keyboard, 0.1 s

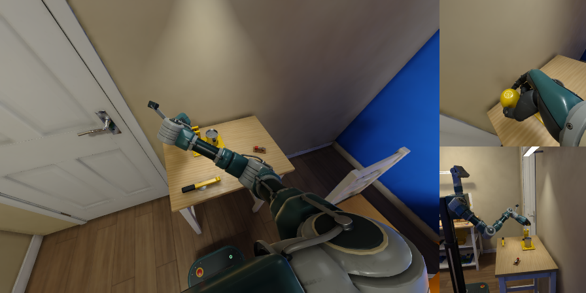R -214 475 511, -56 71 43, 61 0 79, 30, tips 14 15 124, 14 74 125, 6 45 63, -11 43 56, -22 42 51. Camera 650, 0 78 62, 100 0 0

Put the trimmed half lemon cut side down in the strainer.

> d21 r9 w3 q3 x15
